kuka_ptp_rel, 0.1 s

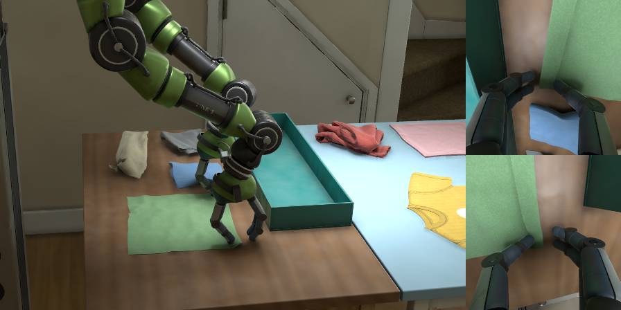R joints -1 7 55 1 -92 1, 419 -213 22, 17 0 -99, 99 0 17, 28, tips 0 -23 145, 12 22 147, -12 22 147. L joints -29 19 38 14 -84 24, 419 13 22, 17 0 -99, -99 0 -17, 28, tips 0 23 145, 12 -22 147, -12 -22 147. Torso joints 835. Base. Camera 127 -1543 788, 18 90 -39, 98 -18 4

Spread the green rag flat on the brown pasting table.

R: PTP_REL {A1 -0.09, A2 -0.16, A3 0.24, A4 -0.08, A5 0.08, A6 0.15}
R: GRIP(26.0)
R: SET_thumb({thumb_x 0.0, thumb_y 2.0, thumb_z 0.0})
R: SET_index({index_x 0.0, index_y -1.9, index_z 0.0})
R: SET_middle({middle_x 0.0, middle_y -2.1, middle_z 0.0})
L: GRIP(26.0)
L: SET_thumb({thumb_x 0.0, thumb_y -2.8, thumb_z -0.3})
L: SET_index({index_x 0.0, index_y 2.6, index_z 0.0})
L: SET_middle({middle_x 0.0, middle_y 1.8, middle_z 0.0})
